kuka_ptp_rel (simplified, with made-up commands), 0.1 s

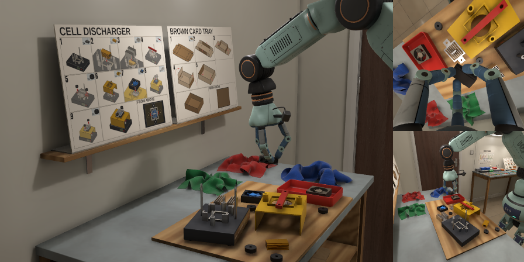R joints 17 31 82 -4 68 -47, 485 -175 161, -18 -5 -98, 83 52 -18, 21, tips 0 -14 143, 18 7 146, -21 8 146. Torso joints 262. Base. Camera -24 1043 495, 52 -83 -20, -85 -53 -1

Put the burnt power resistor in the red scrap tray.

PTP_REL {A1 2.51, A2 3.00, A3 -3.14, A4 1.27, A5 2.45, A6 5.13}
GRIP(6.6)
